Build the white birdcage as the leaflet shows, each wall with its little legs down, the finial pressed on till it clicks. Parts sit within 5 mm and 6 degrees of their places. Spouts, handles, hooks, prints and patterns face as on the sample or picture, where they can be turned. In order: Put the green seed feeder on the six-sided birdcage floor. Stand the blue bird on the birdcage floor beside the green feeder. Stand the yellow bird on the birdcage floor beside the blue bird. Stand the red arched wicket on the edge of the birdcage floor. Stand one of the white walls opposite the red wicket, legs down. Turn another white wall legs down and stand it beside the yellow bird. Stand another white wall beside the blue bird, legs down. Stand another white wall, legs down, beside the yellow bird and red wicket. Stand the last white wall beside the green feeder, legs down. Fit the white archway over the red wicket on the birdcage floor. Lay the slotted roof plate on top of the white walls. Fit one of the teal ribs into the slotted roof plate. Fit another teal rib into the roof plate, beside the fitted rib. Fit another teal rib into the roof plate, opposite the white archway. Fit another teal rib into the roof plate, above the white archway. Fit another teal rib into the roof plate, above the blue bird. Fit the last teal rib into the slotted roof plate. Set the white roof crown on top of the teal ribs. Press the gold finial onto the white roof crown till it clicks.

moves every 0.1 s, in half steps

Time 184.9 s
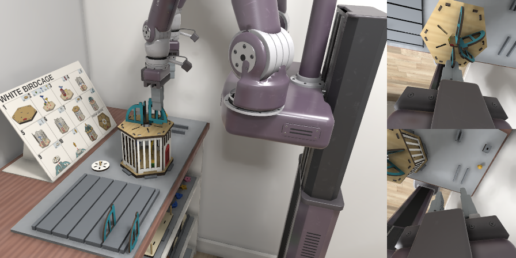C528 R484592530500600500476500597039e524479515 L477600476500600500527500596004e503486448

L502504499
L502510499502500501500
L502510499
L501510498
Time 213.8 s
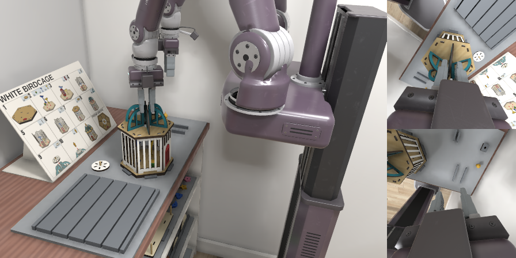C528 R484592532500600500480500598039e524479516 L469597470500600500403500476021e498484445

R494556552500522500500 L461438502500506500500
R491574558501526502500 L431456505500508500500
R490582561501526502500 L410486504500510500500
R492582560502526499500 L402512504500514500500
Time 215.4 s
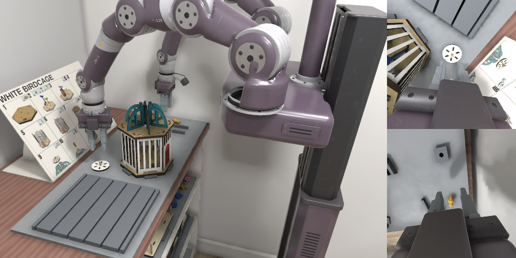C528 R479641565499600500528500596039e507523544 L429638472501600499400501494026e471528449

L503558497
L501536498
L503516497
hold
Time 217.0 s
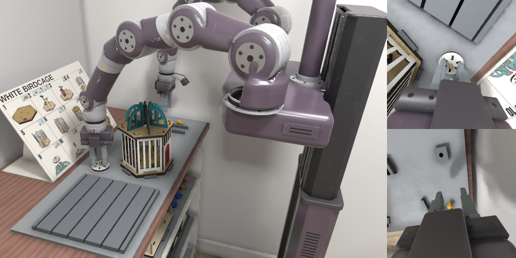C528 R479641565499600500528500596039e507523544 L429650472499600500400499494026e470542449

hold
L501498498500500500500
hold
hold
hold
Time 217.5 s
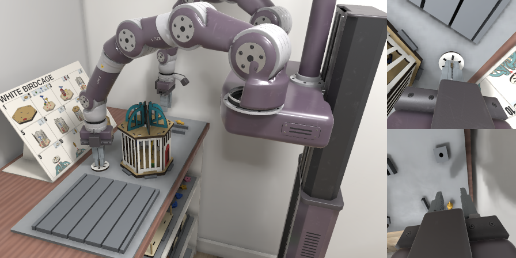C528 R479641565499600500528500596039e507523544 L429650472499600500400499494006e470541449

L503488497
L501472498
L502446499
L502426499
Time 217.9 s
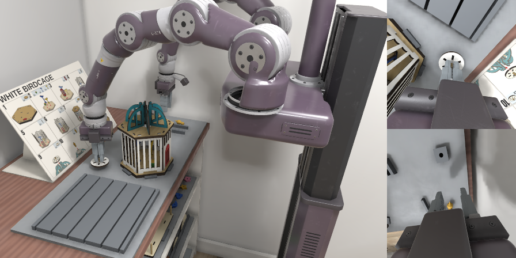C528 R479641565499600500528500596039e507523544 L429644472499600500400499494006e470535449

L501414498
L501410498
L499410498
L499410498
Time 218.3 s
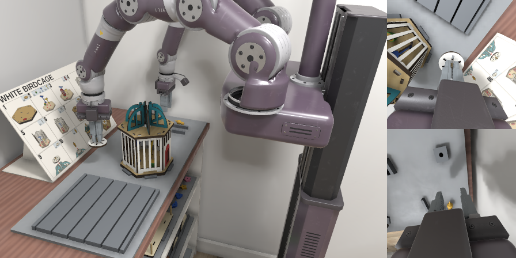C528 R479641565499600500528500596039e507523544 L429625472498600501400498495006e472519448

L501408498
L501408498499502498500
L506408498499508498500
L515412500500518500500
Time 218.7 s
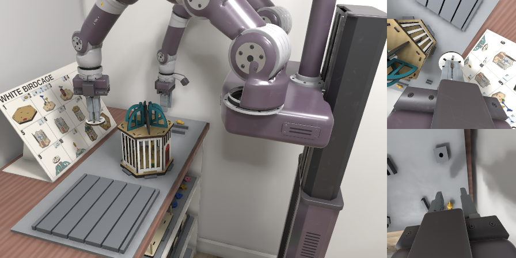C528 R479641565499600500528500596039e507523544 L429606472499600501400499497006e477505445

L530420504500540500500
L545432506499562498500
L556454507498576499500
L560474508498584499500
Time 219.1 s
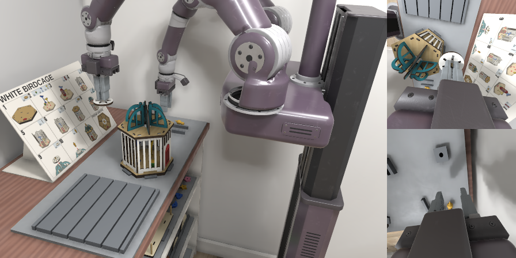C528 R479641565499600500528500596039e507523544 L438592474498600500408498538006e485492444

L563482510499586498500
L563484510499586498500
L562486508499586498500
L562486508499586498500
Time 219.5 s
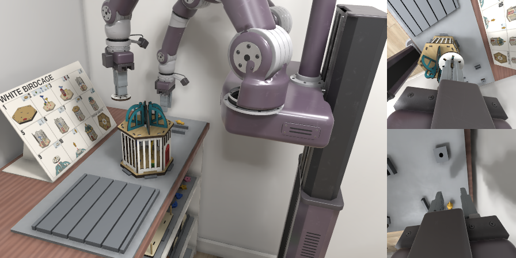C528 R479641565499600500528500596039e507523544 L451589476498600500449499586006e493486444

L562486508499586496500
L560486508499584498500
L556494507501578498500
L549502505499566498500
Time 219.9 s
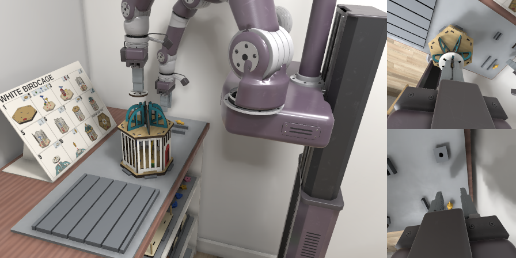C528 R479641565499600500528500596039e506523544 L464587479499600500510500600006e501481444

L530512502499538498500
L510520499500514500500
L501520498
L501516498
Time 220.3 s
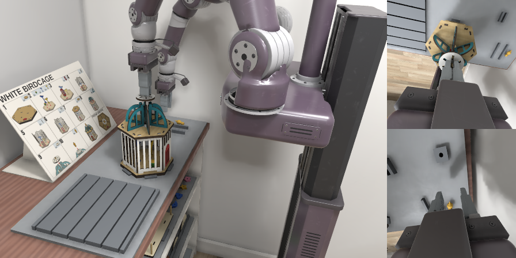C528 R479641565499600500528500596039e506523544 L468590479500600500528500596006e501482446

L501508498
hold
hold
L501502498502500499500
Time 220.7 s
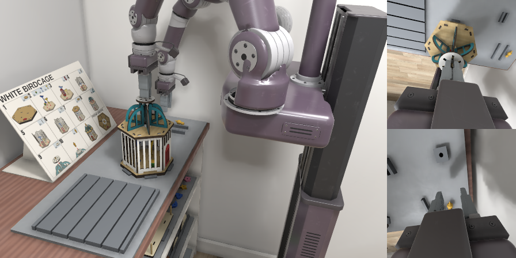C528 R479641565499600500528500596039e507523544 L468592479500600500527500596006e501483447

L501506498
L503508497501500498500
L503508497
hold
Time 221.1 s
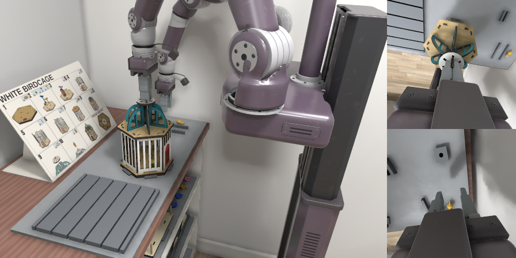C528 R479641565499600500528500596039e507523544 L468594479501600500528499596006e500484447

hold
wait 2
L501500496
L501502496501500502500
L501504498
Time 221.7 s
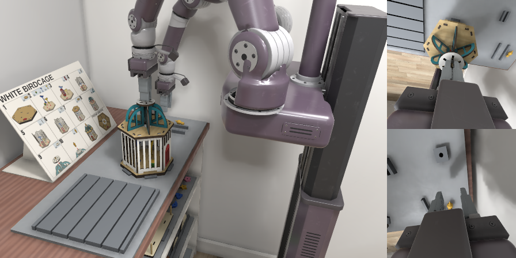C528 R479641565499600500528500596039e507523544 L468594479501600501527499596006e500484447

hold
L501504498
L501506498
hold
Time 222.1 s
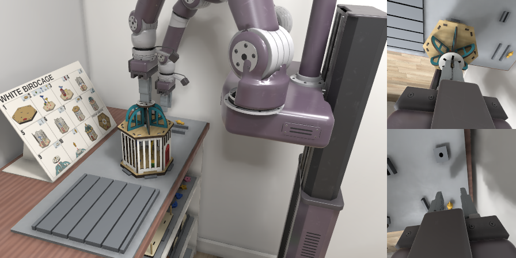C528 R479641565499600500528500596039e507523544 L468595479500600501527499596006e499485447

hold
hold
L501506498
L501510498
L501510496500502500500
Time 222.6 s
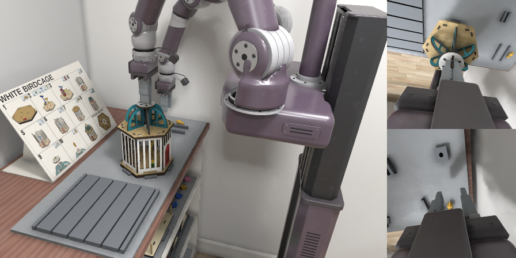C528 R479641565499600500528500596039e506523544 L468596479500600501527499596006e499485448

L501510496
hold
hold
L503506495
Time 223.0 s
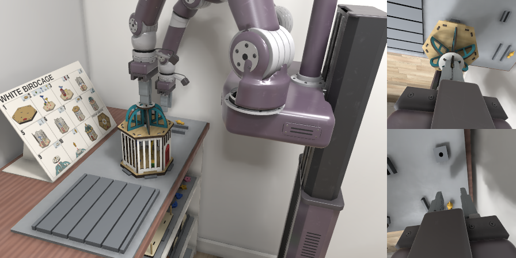C528 R479641565499600500528500596039e506523544 L468596479500600501528499596006e499486448

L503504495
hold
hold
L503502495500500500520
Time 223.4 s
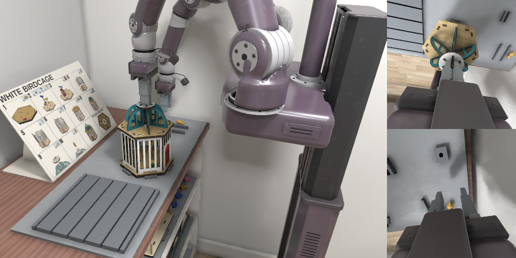C528 R479641565499600500528500596039e506523544 L468596479500600501528499596006e499486448

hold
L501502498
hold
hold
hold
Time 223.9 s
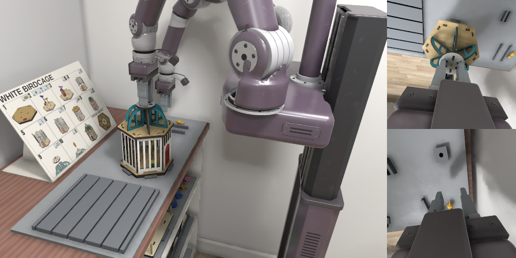C528 R479641565499600500528500596039e507523544 L468597479500600501528499596026e499486448

R501488498 L501488498
R505478496500500500495 L501474496
R525478485 L495458483502494499500
R546486473500502500486 L488452464500488500506
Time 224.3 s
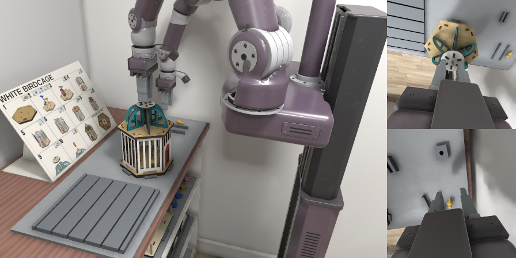C528 R481638564499600500528500596039e508519543 L467592478500600501527499596026e500483445

R568498462 L477466438499480498500
R579514457499504498481 L466486416500474500504
R570526462 L461496405500470500500
R554532470500502500500 L459498405500470500503
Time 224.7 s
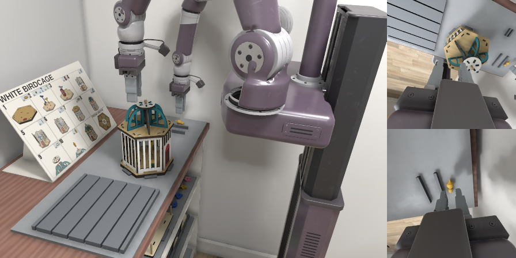C528 R496641556500600500530500595020e512517543 L461587461500600502508498600036e499478435

R531530483 L464498416498474501500
R510524493 L472498429498476501500
R501512498 L481498447498482501500
L489500468498490501500
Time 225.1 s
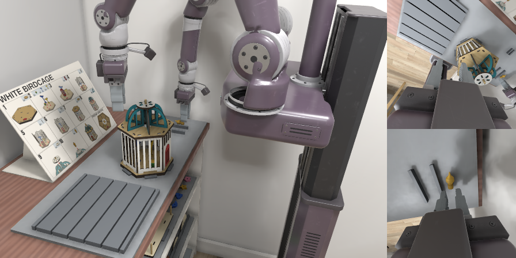C528 R500646554500600500531500595020e512521544 L454587446500600502491498600039e496478427

R502498499 L496500485
L500498494
hold
hold
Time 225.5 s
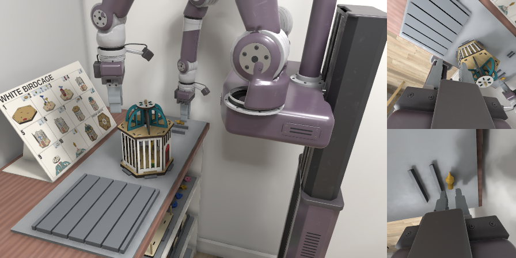C528 R500646554500600500531500595020e512521544 L453587444500600501489499599039e495478427

R499506498
R499514498499500498500
R499518498
R499518498
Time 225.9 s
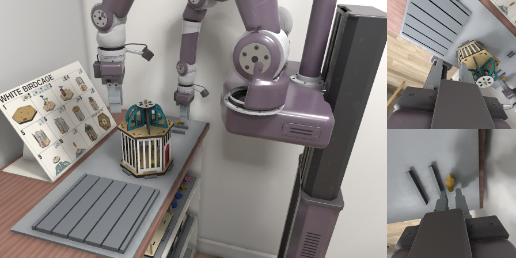C528 R500649554501600499530500595020e511523544 L453587444500600501489499599039e495478427

R501518498
R501516498
R502514499
R502512499
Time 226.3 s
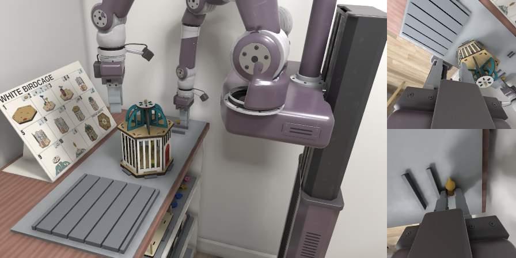C528 R499653554500600500531500595020e511527544 L453587445500600501489499599039e495478427

hold
hold
hold
R501498498500500500480
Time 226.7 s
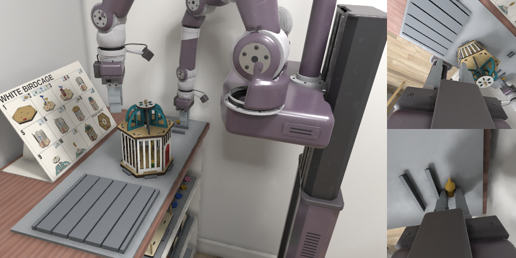C528 R500654554501600500531500595020e510528545 L453587445500600501489499599039e495478427

hold
hold
hold
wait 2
R502486499 L498498499503498512500
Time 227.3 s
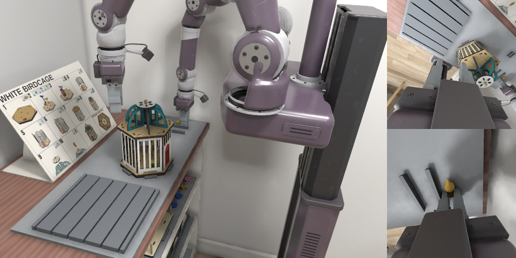C528 R500654554501600499531500595012e510528545 L453587445499600501489499599039e495478427

R502470499 L493498498508498523500
R501446498 L491498496512498528500
R501426498 L489496497511498532500
R501414498 L489494497512498534500
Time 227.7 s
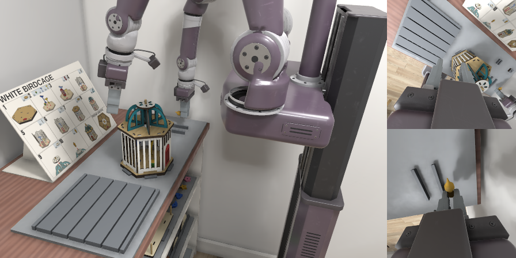C528 R500641554500600500531500595012e512518543 L450587445477597509489488599039e500475425

R501410498 L489494499514500536500
R500410492499496498500 L489494499514500536500
R495412483499492498500 L489494497513498534500
R486418464500482500500 L489494497515498531500
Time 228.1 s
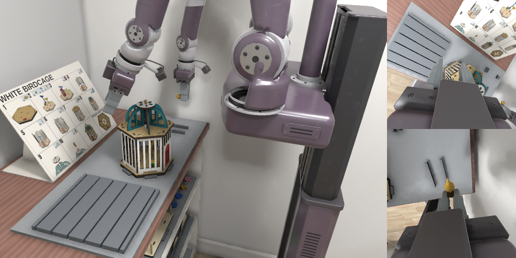C528 R499622551500600500526500597012e517501537 L448586444453586518493476597039e505475422

R480424443500468500500 L491492498520502528500
R473438425499458498500 L499494504525510516500
R467450410498450499500 L507496510530516502500
R463456404498446501500 L512498513529518494500
